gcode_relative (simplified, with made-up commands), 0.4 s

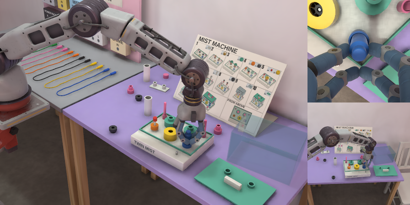R 593 -668 849, -1 1 -100, 71 -70 -1, 21, tips 18 -17 147, 18 19 147, -18 7 143, -18 -6 143. Base. Camera -265 -1258 1634, 64 56 -53, 67 -74 3

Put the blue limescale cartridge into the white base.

G91 G1 X0.0 Y0.0 Z-0.5 A0.0 B0.0 C0.0 S31.0
M100 (thumb) 0.0 -13.6 2.3
M100 (index) 0.0 16.5 2.8
M100 (middle) 0.0 11.5 2.2
M100 (ring) 0.0 -11.3 2.4
